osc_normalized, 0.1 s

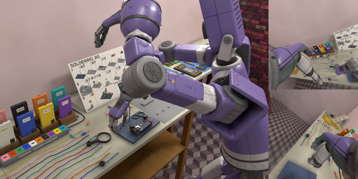R 477 41 98, 0 0 -100, 42 91 0, 37, tips 15 21 124, 23 72 125, 7 73 126, -10 41 66. L 464 111 541, 0 0 -100, -100 0 0, 96, tips 15 12 123, 21 -106 124, 4 -106 125, -13 -107 122. Base. Camera 151 914 877, 24 -82 -52, -95 -30 3

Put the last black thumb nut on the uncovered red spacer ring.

[0.000, 0.000, 0.000, 0.000, 0.000, 0.000, 0.24, 0.000, 0.000, 0.000, 0.000, 0.000, 0.000, 0.000, 0.000, 0.000, 0.000, 0.000, 0.000, 0.000, 0.000, 0.000, 0.000, 0.000, 0.000, -1.00, 0.000, 0.000, 0.000, 0.000, 0.000, 0.000, 0.000, 0.000, 0.000, 0.000, 0.000, 0.000, 0.007, 0.071, -0.014]
